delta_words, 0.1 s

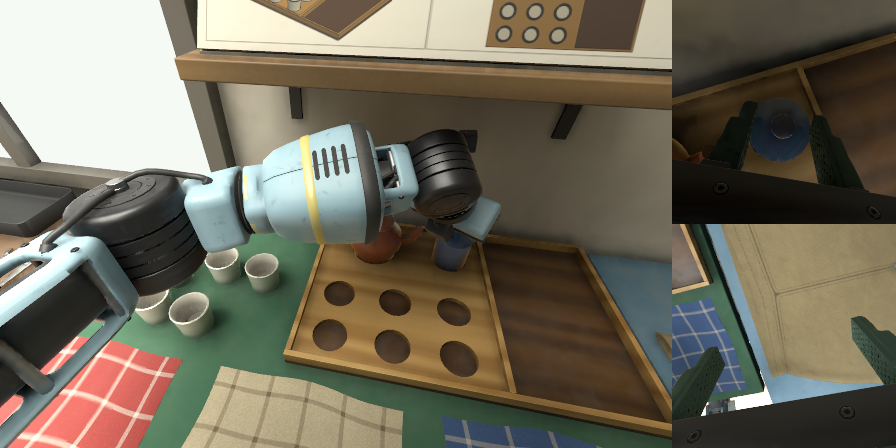R 522 180 49, 0 100 0, 98 0 -20, 110. L 203 330 386, 44 76 47, 74 0 -68, 46. Base. Head 12 40. Camera 1205, 0 64 76, 100 0 0

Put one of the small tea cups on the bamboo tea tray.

L left 6 up 2 near 6 B500500500
